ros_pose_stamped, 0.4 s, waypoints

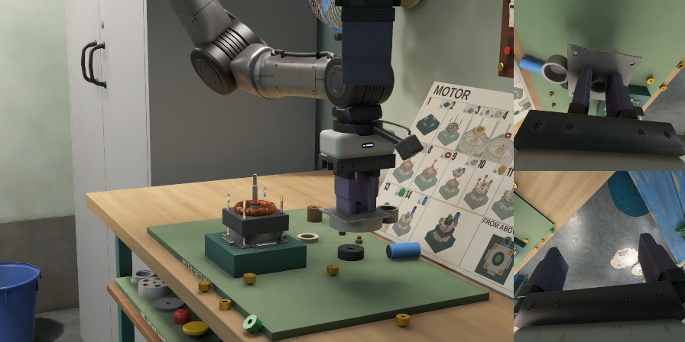R 420 -300 361, 0 0 -100, 0 -100 0, 94. L 425 113 133, 1 0 -100, -86 -51 0, 22. Base. Camera 400 -1014 418, -10 97 -21, 99 10 0
right_pose: {position: {x: 0.4197, y: -0.3001, z: 0.3608}, orientation: {x: -1.000, y: 0.000, z: 0.000, w: 0.000}}
right_gripper: {position: 0.0940}
left_pose: {position: {x: 0.4248, y: 0.1132, z: 0.1331}, orientation: {x: -0.869, y: 0.494, z: -0.004, w: 0.000}}
left_gripper: {position: 0.0222}
base: {forward: 0.0000, left: 0.0000, turn_left: 0.000}

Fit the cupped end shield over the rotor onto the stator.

right_pose: {position: {x: 0.4195, y: -0.3000, z: 0.3607}, orientation: {x: -1.000, y: 0.000, z: 0.000, w: 0.000}}
left_pose: {position: {x: 0.2946, y: 0.1839, z: 0.2103}, orientation: {x: -0.870, y: 0.493, z: -0.001, w: -0.001}}
left_gripper: {position: 0.0132}
